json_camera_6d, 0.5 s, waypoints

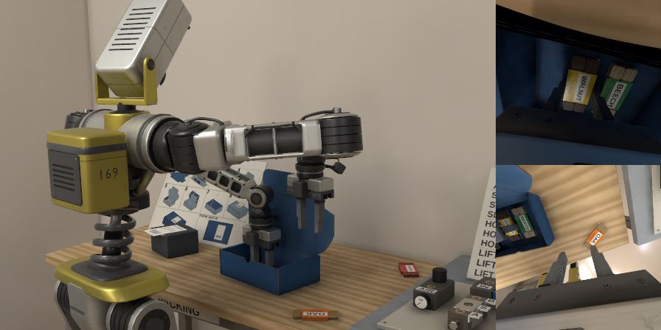R 151 146 1587, 2 99 17, 66 11 -75, 44. L 41 292 1850, 3 99 16, 65 11 -75, 45. Base. Camera 617, -2 -99 -17
{"right": {"position": [0.151, 0.146, 1.587], "rotation": [0.755, -0.129, 0.643, 0.655, 0.112, -0.747], "gripper": 0.044}, "left": {"position": [0.041, 0.292, 1.850], "rotation": [0.755, -0.127, 0.643, 0.655, 0.108, -0.748], "gripper": 0.045}, "base": [0.000, 0.000, 0.000]}

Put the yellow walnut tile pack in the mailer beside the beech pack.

{"right": {"position": [0.151, 0.146, 1.587], "rotation": [0.755, -0.129, 0.643, 0.655, 0.112, -0.747], "gripper": 0.044}, "left": {"position": [0.040, 0.292, 1.850], "rotation": [0.755, -0.128, 0.643, 0.655, 0.108, -0.748], "gripper": 0.062}, "base": [0.000, 0.000, 0.000]}
